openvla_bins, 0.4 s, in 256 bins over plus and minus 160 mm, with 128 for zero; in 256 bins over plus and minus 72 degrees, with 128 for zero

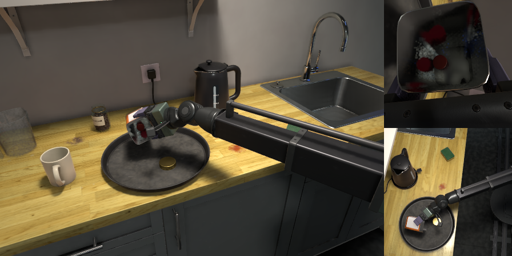R -155 -12 888, -84 17 51, -41 -81 -41, 75. Base. Camera 552, -3 -86 -51

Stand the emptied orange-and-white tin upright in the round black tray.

129 133 131 173 118 96 188 128 128 128
